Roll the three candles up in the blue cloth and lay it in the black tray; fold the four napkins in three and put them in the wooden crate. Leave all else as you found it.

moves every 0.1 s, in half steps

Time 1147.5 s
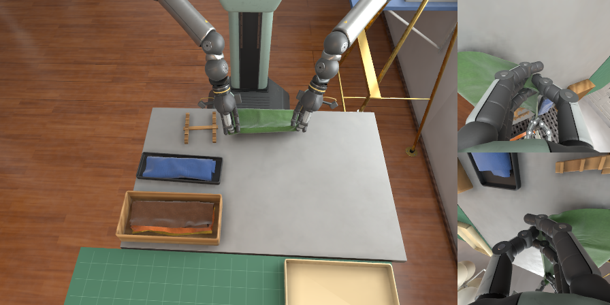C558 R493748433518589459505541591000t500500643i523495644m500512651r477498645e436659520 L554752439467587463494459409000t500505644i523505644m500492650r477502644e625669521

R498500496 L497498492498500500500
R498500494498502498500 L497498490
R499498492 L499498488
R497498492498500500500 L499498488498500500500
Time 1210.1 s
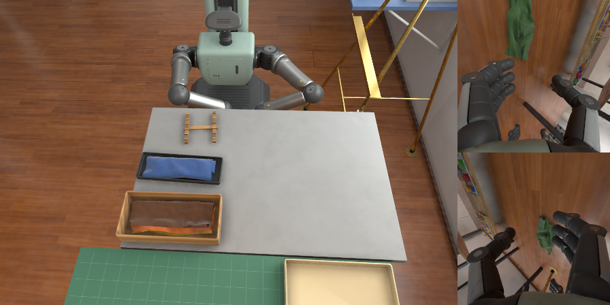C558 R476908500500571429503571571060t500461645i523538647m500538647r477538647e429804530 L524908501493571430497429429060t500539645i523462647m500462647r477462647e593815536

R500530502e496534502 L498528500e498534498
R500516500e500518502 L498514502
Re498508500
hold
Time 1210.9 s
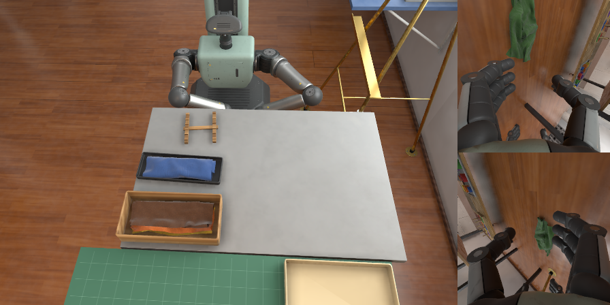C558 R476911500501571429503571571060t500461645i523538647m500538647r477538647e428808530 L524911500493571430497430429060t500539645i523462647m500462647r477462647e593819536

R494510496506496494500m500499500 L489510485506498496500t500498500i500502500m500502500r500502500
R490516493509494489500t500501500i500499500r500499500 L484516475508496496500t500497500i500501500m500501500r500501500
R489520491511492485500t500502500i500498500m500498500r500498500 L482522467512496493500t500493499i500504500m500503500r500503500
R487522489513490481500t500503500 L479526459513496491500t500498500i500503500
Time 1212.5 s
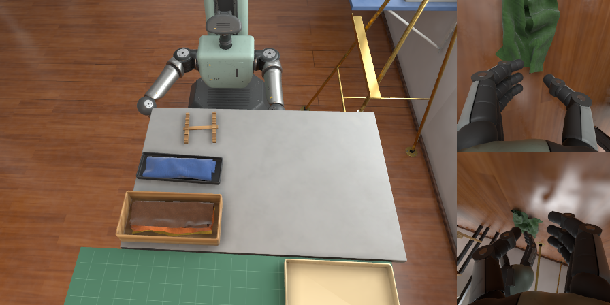C558 R472939486554577465507537593040t500471645i523530646m500529647r477530647e381836542 L506944468519591464493464407031t500525645i523477646m500476646r477475646e548835522

R509538479511494487500t500499500i500499500 L480542471510498493500t500497499i500501500m500501500r500501500
R507528484507494490500i500498500m500499500r500498500 L485532477508498496500t500499500i500501500
R503520488504496494500 L489522485504498498500i500499500
R502510494502498496500 L496510492t500495499i500503500m500503500r500503500
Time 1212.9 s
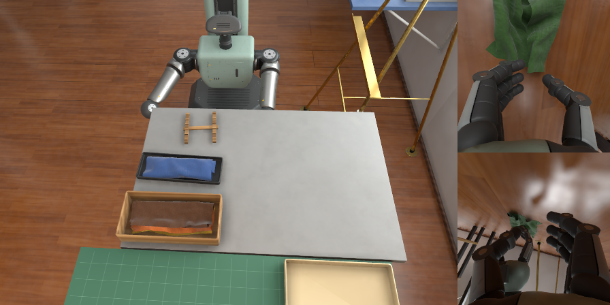C558 R473945483560575472506531595041t500470645i523528646m500528647r477528647e385842541 L503951464522592469494469405029t500523645i523478646m500476646r477476646e536842523

Lt500499500i500501500m500501500r500501500
Lt500499500
L500498500500500500500t500494498i500503499m500503499r500503499
Lt500501500i500500501m500501500r500501500
Lt500502501i500500501
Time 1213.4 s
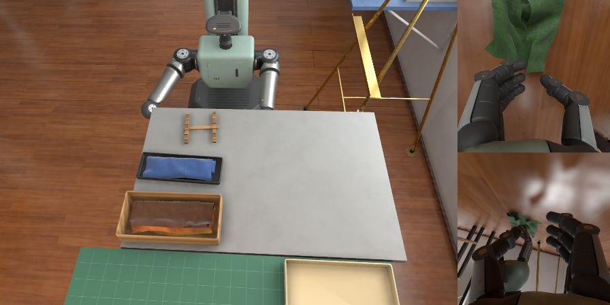C558 R473946483560574472506531595041t500470645i523528646m500528647r477528647e385843541 L502951464522592468494469405024t500520644i523479647m500479646r477479646e535842523

hold
hold
R502498498 L502498500
L504498500
hold
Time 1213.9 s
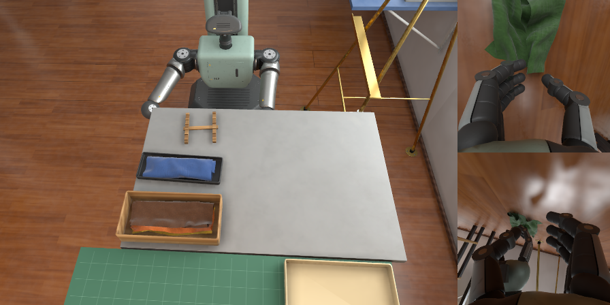C558 R473945482560574472506531595041t500470645i523528646m500528647r477528647e385843541 L503951464522592468494469405026t500522645i523479647m500479646r477479646e536842523

hold
L500498500
hold
L500500500
L502506500
L504512500m500501500r500501500
L506516498
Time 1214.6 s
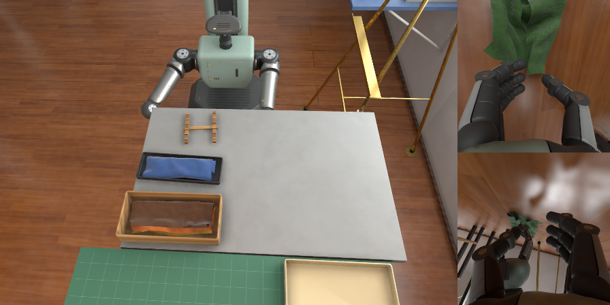C558 R473946482560574472506531595041t500470645i523528646m500528647r477528647e385843541 L503952464522592468494469405026t500522645i523479647m500479646r477479646e536843523

L506520498
L506522498
L508522498t500499500
L508522498
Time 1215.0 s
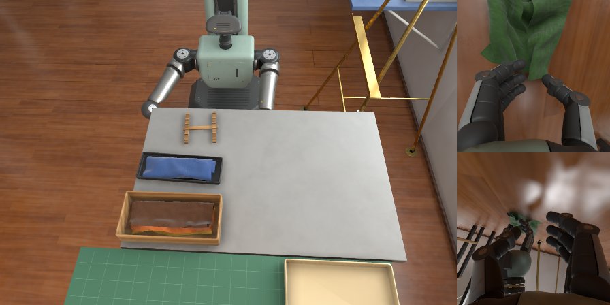C558 R473946482560574472506531595041t500470645i523528646m500528647r477528647e385843541 L505957463522592469494469405025t500522645i523479647m500479646r477479646e535847524

L506518498
L504512498
L502506500
hold
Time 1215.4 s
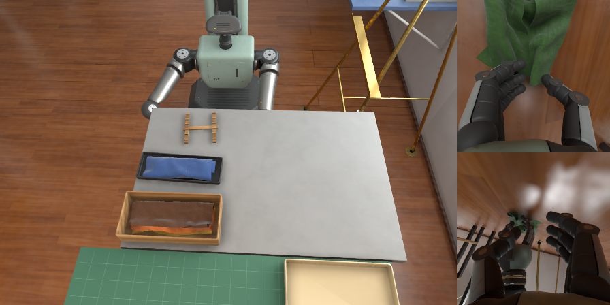C558 R473946482560574472506531595041t500470645i523528646m500528647r477528647e385843541 L506960462522592469494469405024t500521645i523479647m500479646r477479646e534849525

hold
L500498500t500501500
hold
L500500502t500497500i500505499m500502500r500502500
L500502502t500495500i500506499m500504500r500504500
L502504500i500506499
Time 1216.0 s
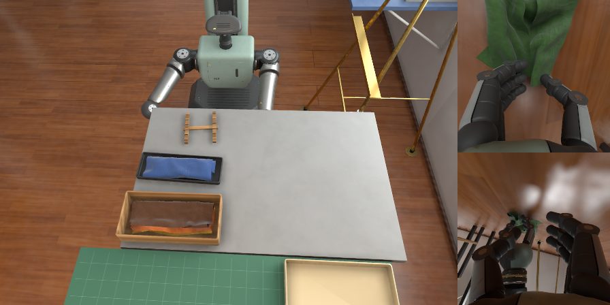C558 R473946482560574472506531595041t500470645i523528646m500528647r477528647e385843541 L506961463522592469494469405019t500519645i523483646m500482646r477482646e534850525

L502504500t500495500i500505500m500504500r500504500
Lt500495500i500504500m500504500r500504500
Lt500495500i500504500m500504500r500504500
Lt500495500i500505500m500504500r500504500
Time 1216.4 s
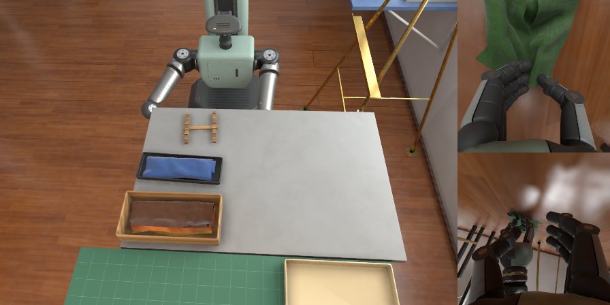C558 R473946482560574472506531595041t500470645i523528646m500528647r477528647e385843541 L506962463522592469494469405010t500514645i523488646m500486646r477486646e533850525

Lt500495500m500504500r500504500
Lt500495500i500505500m500504500r500504500
Lt500495500i500505500m500504500r500504500
Lt500495500i500505500m500504500r500504500
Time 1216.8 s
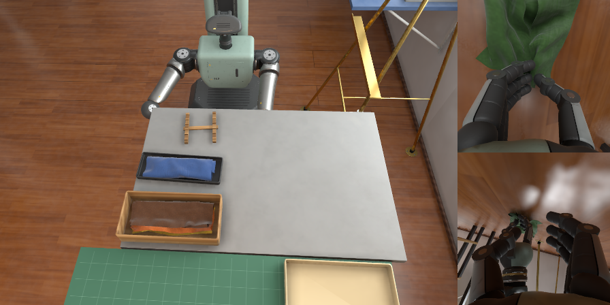C558 R473946482560574472506531595041t500470645i523528646m500528647r477528647e385843541 L506962463522592469494469405000t500508645i523494647m500490646r477491646e533850525

Lt500495500i500505500m500504500r500504500
Lt500495500i500505500m500505500r500504500
Lt500494499i500504500m500506499r500504500
Lt500497499m500502499r500504500
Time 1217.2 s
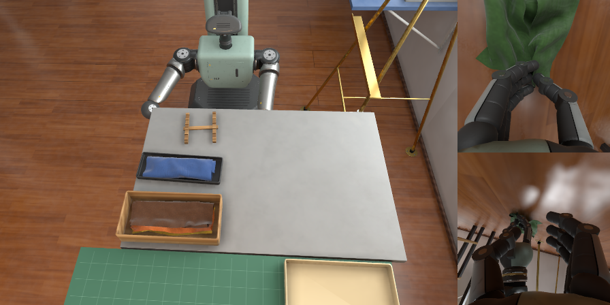C558 R473946482560574472506531595041t500470645i523528646m500528647r477528647e385843541 L506962463522592469494469405000t500507647i523499647m500490648r477495646e533850525

Lr500505501
Lt500496498m500504499r500499500
Lt500490495i500503498m500507497r500502498
Lt500485493i500506497m500511496r500504497
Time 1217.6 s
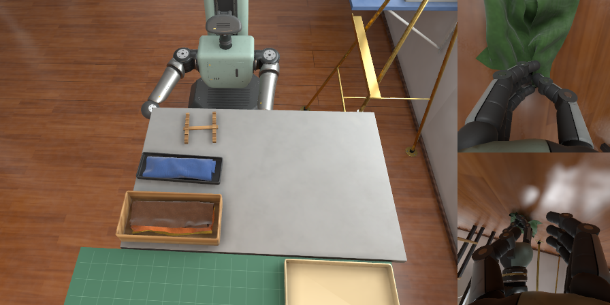C558 R473946482560574472506531595041t500470645i523528646m500528647r477528647e385843541 L506962463522592469494469405000t500506646i523501646m500489648r477497646e533850525

Lt500481490i500508496m500513495r500507497
hold
hold
Lt500489494
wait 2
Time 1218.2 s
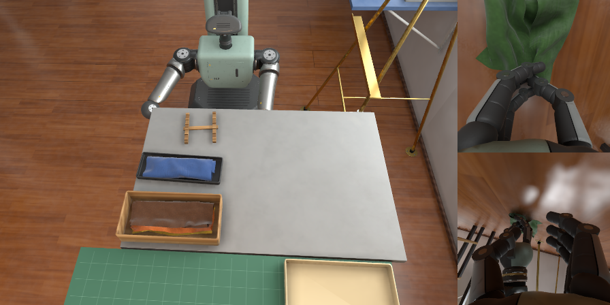C558 R473946482560574472506531595041t500470645i523528646m500528647r477528647e385843541 L506962463522592469494469405000t500498642i523508643m500487649r477503643e533850525

L500496500
L500492500
L500488500
L500486500
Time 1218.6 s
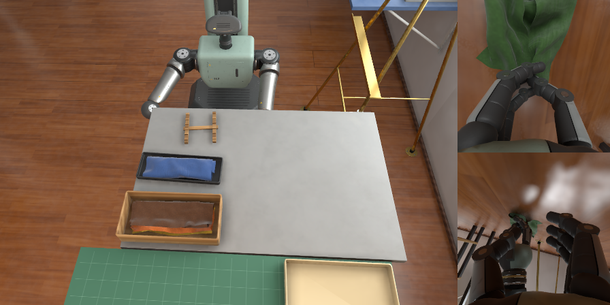C558 R473946482560574472506531595041t500470645i523528646m500528647r477528647e385843541 L506960462522592468494469405000t500498642i523508643m500487649r477503643e534849525

L500484502
L502482502
L502484500
L500486500
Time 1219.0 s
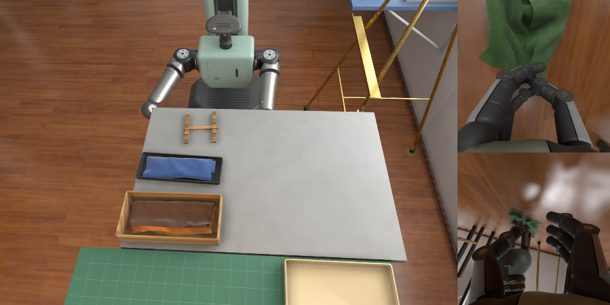C558 R473946482560574472506531595041t500470645i523528646m500528647r477528647e385843541 L506957463522592468494469405000t500497642i523508643m500487649r477503643e535847524

L500488500
L500490500t500508503i500488504m500507498r500492503
L500494502
hold
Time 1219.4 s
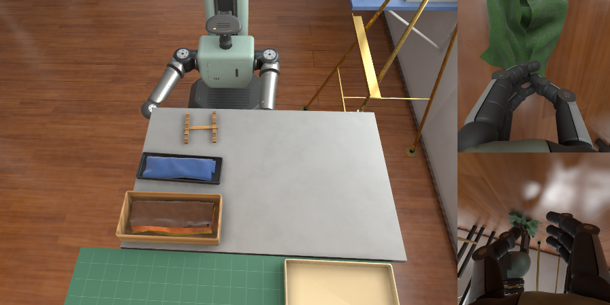C558 R473946482560574472506531595041t500470645i523528646m500528647r477528647e385843541 L506956463522592468494469405000t500503644i523498646m500489649r477497646e536846524

Lt500500499i500498500m500508497r500499500
Lt500498499r500501500
Lt500499500i500501500m500505498r500501500
hold
Li500499500
Lt500500499i500499500r500499500
Lt500500499
hold
Lt500498500i500501500m500505498r500501500
Lr500501500
hold
L500498502502500502500t500499500i500499500r500499500
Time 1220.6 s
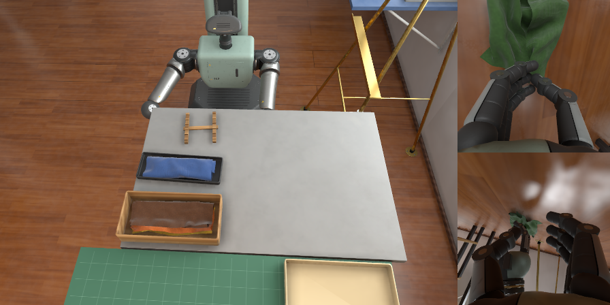C558 R473946482560574472506531595041t500470645i523528646m500528647r477528647e385843541 L506956463522592469494469405000t500504644i523498646m500490648r477497646e536846524

L500498504506502506500t500501500m500504498
L500498506509502509500t500504500i500496500m500501498r500496500
L498498508509502511500t500504500m500502498
L500500506509502511500t500508501i500493501m500498499r500493501
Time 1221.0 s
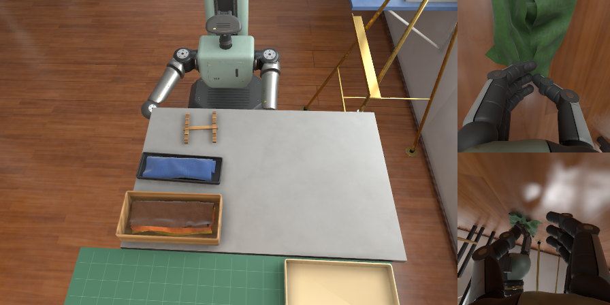C558 R473946482560574472506531595041t500470645i523528646m500528647r477528647e385843541 L506956464516595473494474404000t500507644i523495646m500491647r477495646e540845523

L498500506511504511500t500504501i500496501m500501500r500497501
L498498508511504509500t500506501i500494501m500497500r500495501
L498498506509502509500t500503500i500497500m500499500r500498500
L500498504506502508500t500505500i500495500m500495500r500495500
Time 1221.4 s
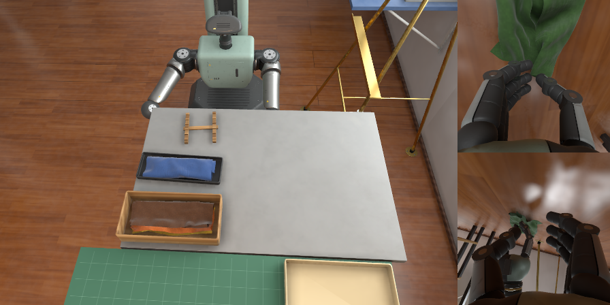C558 R473946482560574472506531595041t500470645i523528646m500528647r477528647e385843541 L505956465508598481494481402006t500513645i523489647m500489647r477489647e543845523

L502498504504502506500t500507500i500493500m500493500r500492500
Lr500493500
hold
L498498500
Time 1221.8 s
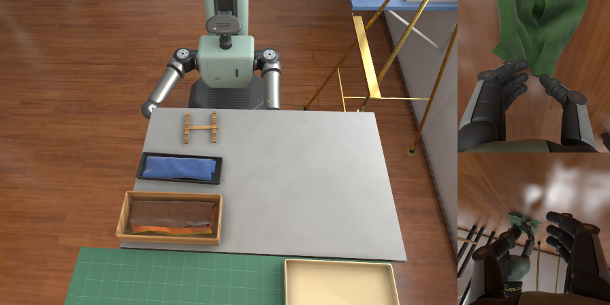C558 R473946482560574472506531595041t500470645i523528646m500528647r477528647e385843541 L505956466506598482493482402018t500518645i523483647m500483647r477483647e545844523

hold
Lt500502500i500499500m500498500r500499500
L500500498502500500500
L500500496t500502500i500498500m500498500r500498500
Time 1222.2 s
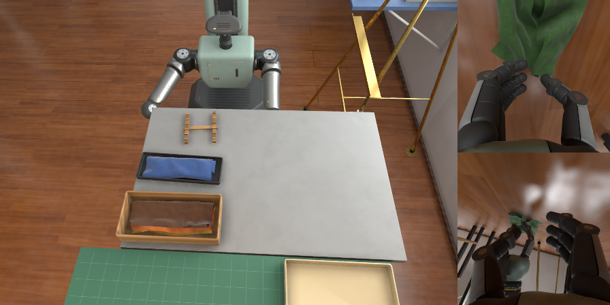C558 R473946482560574472506531595041t500470645i523528646m500528647r477528647e385843541 L505956465506598483493483402021t500520645i523482647m500481647r477481647e544845523

L502498496504500502500t500503500i500497500m500498500r500497500
L502498494504500504500t500502500r500498500
L500498492504500504500t500504500i500496500m500496500r500496500
L502498492506500502500t500502500i500498500m500498500r500499500
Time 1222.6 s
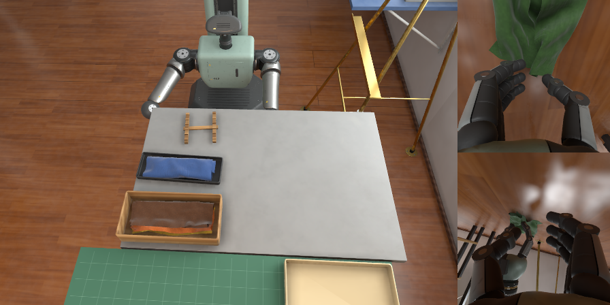C558 R473946482560574472506531595041t500470645i523528646m500528647r477528647e385843541 L505956464504599486494487401027t500523645i523478647m500478647r477478647e542845523

L502498492506500502500t500505500i500496500m500495500r500496500
L500498492504500504500t500502500i500499500m500499500r500499500
L501498490504500504500t500504500i500496500m500496500r500496500
L501498490506500502500t500501500i500499500m500499500r500499500
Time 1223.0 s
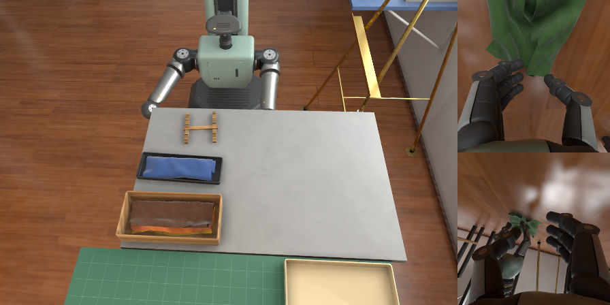C558 R473946482560575472506531595041t500470645i523528646m500528647r477528647e385843541 L505956462502600491494491401034t500527645i523475647m500475647r477475647e538847524

L502498492506500502500t500504500i500496500m500496500r500495500
L500498492504500504500t500501500i500499500m500499500r500498500
L502500492504500504500t500504500i500496500m500496500r500496500
L500504494t500501500i500499500m500499500r500499500
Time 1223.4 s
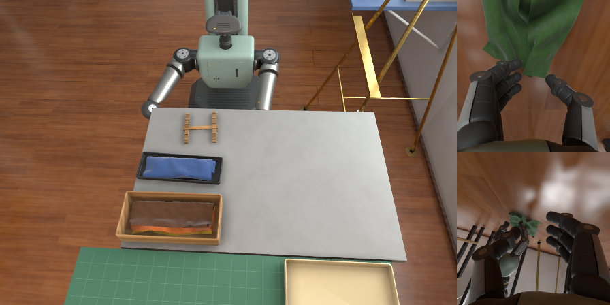C558 R473946482560574472506531595041t500470645i523528646m500528647r477528647e385843541 L505957460500600495494495400039t500529646i523472647m500472647r477472647e530850526

L498508496t500504499i500496499m500496499r500496499
L500514498500500500500t500501499i500499499m500499499r500499499
L500516498t500504500i500496500m500496500r500496500
L498514498t500506500i500495500m500495500r500495500
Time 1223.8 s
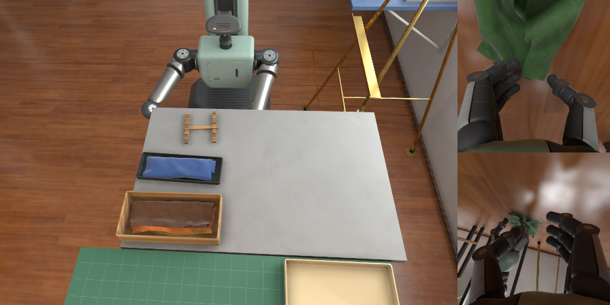C558 R473946482560574472506531595041t500470645i523528646m500528647r477528647e385843541 L505961459500600496494496400045t500532645i523469647m500469647r477469646e522855530

L500512498t500505500
L500510498
L500508500
L500506502i500499500
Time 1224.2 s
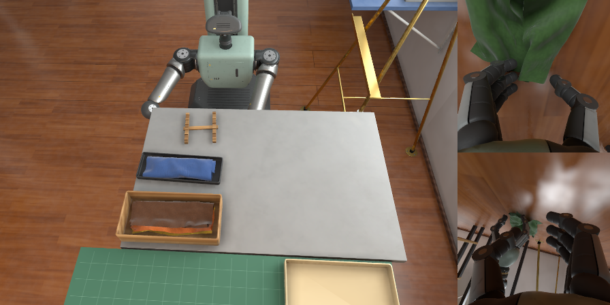C558 R473946482560574472506531595041t500470645i523528646m500528647r477528647e385843541 L505963459500600496494496400052t500536645i523466646m500466647r477465646e520858531

hold
hold
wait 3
Le508494496
L500496504
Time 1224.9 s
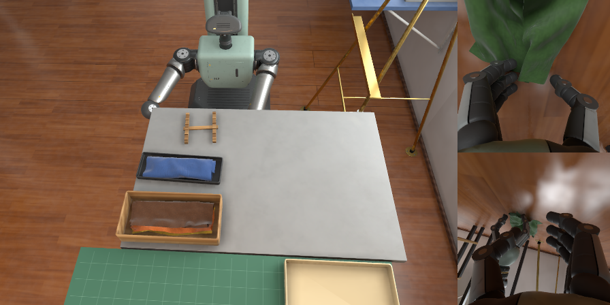C558 R473946482560574472506531595041t500470645i523528646m500528647r477528647e385843541 L505964459500600495494496400053t500536645i523466646m500466647r477465646e521858531

hold
hold
hold
L504498502t500499500i500501500m500501500r500501500
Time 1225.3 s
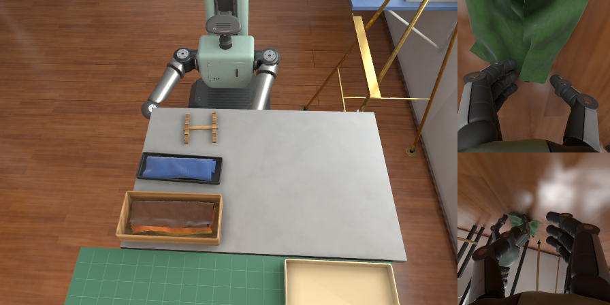C558 R473946482560574472506531595041t500470645i523528646m500528647r477528647e385843541 L505963459500600495494495400053t500536645i523466646m500466647r477465646e521857530

Lt500495500i500505500m500505500r500505500
L504500504
L504500506t500495500i500505500m500505500r500505500
L504500504t500495500i500505500m500505500r500505500
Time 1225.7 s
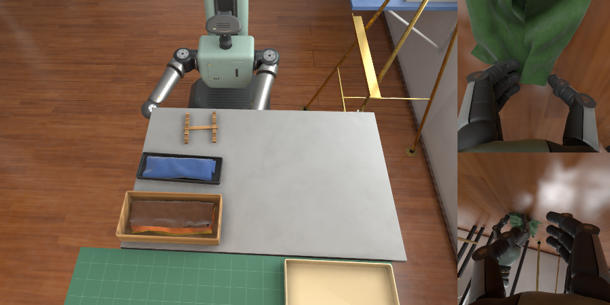C558 R473946482560574472506531595041t500470645i523528646m500528647r477528647e385843541 L506964459500600495494495400043t500532645i523470647m500471647r477470647e522857530

L502498504t500495500i500505500m500505500r500505500
L502500504t500495500i500505500m500505500r500505500
L502498502t500495500i500505500m500505500r500505500
Lt500495500i500505500m500505500r500505500
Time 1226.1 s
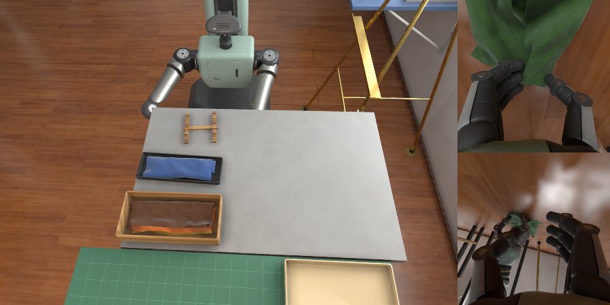C558 R473946482560574472506531595041t500470645i523528646m500528647r477528647e385843541 L506964459500600495494495400033t500527645i523476646m500476647r477475646e523857530

Lt500495500i500505500m500505500r500505500
Lt500495500i500505500m500505500r500505500
Lt500495500i500505500m500505500r500505500
Lt500495500i500505500m500505500r500505500
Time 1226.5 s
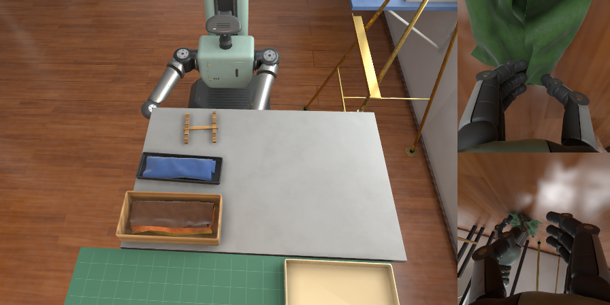C558 R473946482560574472506531595041t500470645i523528646m500528647r477528647e385843541 L506964459500600495494495400021t500521645i523482647m500482647r477482646e523857530

Lt500495500i500505500m500505500r500505500
Lt500495500i500505500m500505500r500505500
Lt500495500i500505500m500505500r500505500
Lt500495500i500505500m500505500r500505500
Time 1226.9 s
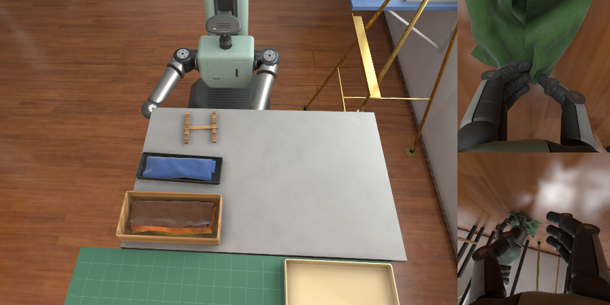C558 R473946482560574472506531595041t500470645i523528646m500528647r477528647e385843541 L506964459500600495494495400010t500515645i523488647m500488647r477488647e523857530

Lt500495500i500505500m500505500r500505500
Lt500495500i500505500m500505500r500505500
Lt500495500i500505500m500506500r500505500
Lt500495500i500505500m500506500r500505500
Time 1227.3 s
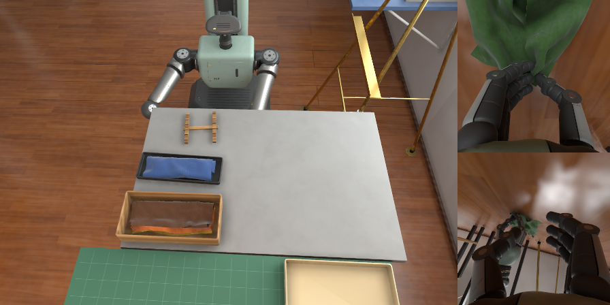C558 R473945482560574472506531595041t500470645i523528646m500528647r477528647e385843541 L506964459500600495494495400000t500511645i523493647m500493647r477493647e523857530

Lt500495500i500505500m500506500r500505500
Lt500494500i500506500m500507499r500505500
Lt500493499r500505500
Lt500491496i500504498m500508496r500503498
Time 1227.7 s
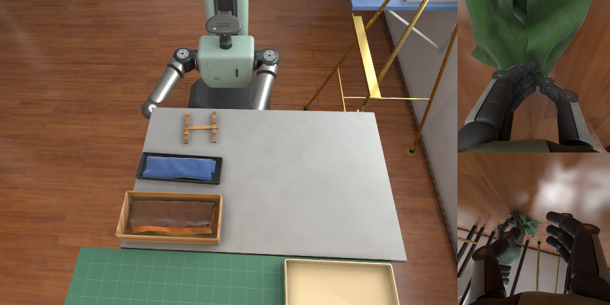C558 R473945482560574472506531595041t500470645i523528646m500528647r477528647e385843541 L506964459500600495494495400000t500509647i523499647m500492649r477499647e523857530

Lt500485493i500507497m500513495r500506497
Lt500480490i500508496m500516493r500508496
Lt500481490m500517493
hold
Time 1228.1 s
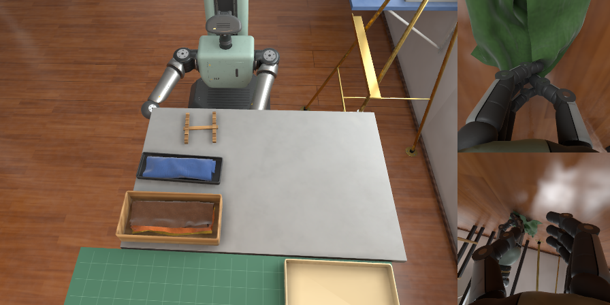C558 R473946482560574472506531595041t500470645i523528646m500528647r477528647e385843541 L506964459500600495494495400000t500500643i523506643m500492650r477506643e523857530

Lt500489494
hold
hold
L502494504
L502490506498500500500e517488491
